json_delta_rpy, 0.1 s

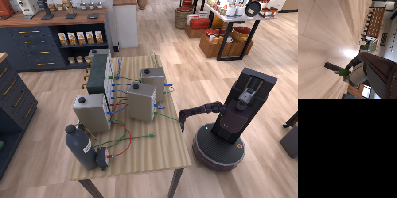R 454 -262 251, 80 -13 -58, 12 99 -5, 3, tips 8 28 103, 14 50 105, 6 38 53, -9 35 48, -18 35 43. Base. Camera 1184 -33 1830, -55 -44 -71, -63 78 0

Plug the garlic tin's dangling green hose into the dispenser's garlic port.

{"arm": {"grip": 0.00}}
